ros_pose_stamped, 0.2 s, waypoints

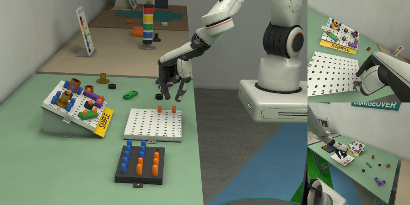R 462 177 93, 0 -1 -100, 83 -56 0, 6, tips 21 47 176, 22 87 178, 9 62 95, -14 57 85, -31 57 77. Camera 595 1799 591, -4 -95 -31, -100 3 3
pose: {position: {x: 0.4617, y: 0.1775, z: 0.0934}, orientation: {x: 0.885, y: 0.466, z: -0.001, w: 0.003}}
gripper: {position: 0.0061}
thumb: {thumb_x: 0.0206, thumb_y: 0.0468, thumb_z: 0.1764}
index: {index_x: 0.0223, index_y: 0.0865, index_z: 0.1779}
middle: {middle_x: 0.0093, middle_y: 0.0617, middle_z: 0.0948}
ring: {ring_x: -0.0140, ring_y: 0.0567, ring_z: 0.0853}
little: {little_x: -0.0310, little_y: 0.0566, little_z: 0.0772}

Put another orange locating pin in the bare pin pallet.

pose: {position: {x: 0.4724, y: 0.2338, z: 0.0948}, orientation: {x: 0.884, y: 0.467, z: -0.004, w: 0.001}}
gripper: {position: 0.0060}
thumb: {thumb_x: 0.0208, thumb_y: 0.0465, thumb_z: 0.1765}
index: {index_x: 0.0222, index_y: 0.0863, index_z: 0.1778}
middle: {middle_x: 0.0093, middle_y: 0.0613, middle_z: 0.1016}
ring: {ring_x: -0.0140, ring_y: 0.0576, ring_z: 0.0875}
little: {little_x: -0.0299, little_y: 0.0554, little_z: 0.0821}
